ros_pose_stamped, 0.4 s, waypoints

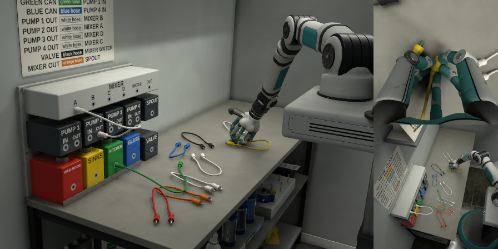R 568 -520 19, 52 -6 -85, -37 -91 -17, 12, tips 0 -14 143, 19 -6 145, 8 10 143, -8 14 143, -15 -7 143. Base. Camera -115 1213 641, 46 -84 -29, -87 -49 3
pose: {position: {x: 0.5682, y: -0.5198, z: 0.0195}, orientation: {x: -0.940, y: 0.206, z: -0.271, w: 0.028}}
gripper: {position: 0.0122}
thumb: {thumb_x: 0.0000, thumb_y: -0.0135, thumb_z: 0.1429}
index: {index_x: 0.0193, index_y: -0.0062, index_z: 0.1453}
middle: {middle_x: 0.0078, middle_y: 0.0102, middle_z: 0.1427}
ring: {ring_x: -0.0080, ring_y: 0.0139, ring_z: 0.1429}
little: {little_x: -0.0146, little_y: -0.0073, little_z: 0.1432}
base: {forward: 0.0000, left: 0.0000, turn_left: 0.000}

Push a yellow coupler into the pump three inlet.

pose: {position: {x: 0.5683, y: -0.5191, z: 0.0535}, orientation: {x: -0.939, y: 0.207, z: -0.272, w: 0.028}}
gripper: {position: 0.0003}
thumb: {thumb_x: 0.0000, thumb_y: -0.0055, thumb_z: 0.1389}
index: {index_x: 0.0003, index_y: -0.0002, index_z: 0.1343}
middle: {middle_x: -0.0003, middle_y: 0.0002, middle_z: 0.1348}
ring: {ring_x: -0.0010, ring_y: 0.0019, ring_z: 0.1359}
little: {little_x: -0.0007, little_y: -0.0003, little_z: 0.1353}
base: {forward: 0.0001, left: 0.0000, turn_left: 0.000}
